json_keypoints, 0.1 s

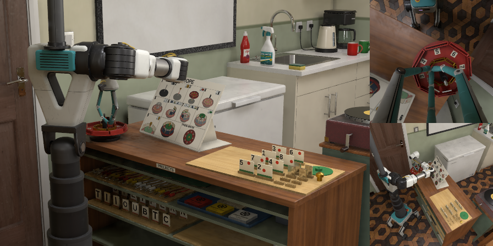R 545 42 904, -1 1 -100, 55 84 0, 0, tips 0 -9 199, 5 3 199, -4 3 199. Base. Camera -1827 -902 1543, 94 24 -25, 24 -97 0
{"arm": {"points": [546.4, 40.8, 1024.2, 539.1, 33.2, 904.2, 550.2, 50.1, 904.2], "thumb": [0.0, -8.6, 199.4], "index": [4.6, 3.0, 199.3], "middle": [-4.5, 3.0, 199.0]}, "base": [0.0, 0.0, 0.000]}

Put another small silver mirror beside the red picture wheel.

{"arm": {"points": [546.7, 41.3, 1024.1, 539.4, 33.8, 904.2, 550.4, 50.5, 904.1], "thumb": [0.0, -5.6, 197.9], "index": [1.6, 0.0, 198.3], "middle": [-1.5, 0.0, 198.0]}, "base": [0.0, -0.2, 0.000]}
